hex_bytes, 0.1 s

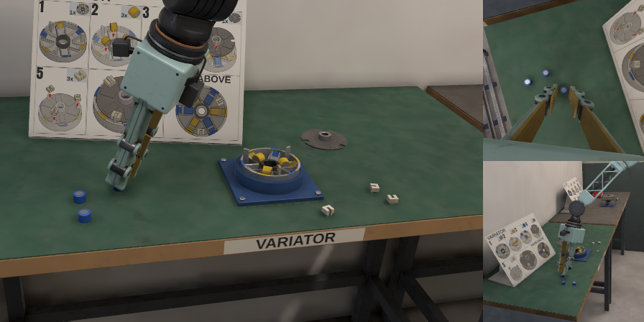R -161 486 856, -34 93 9, 26 0 97, 32. Camera 529, 4 47 88, 100 -7 0

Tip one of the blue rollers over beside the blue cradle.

7F77FE81C800800800D77
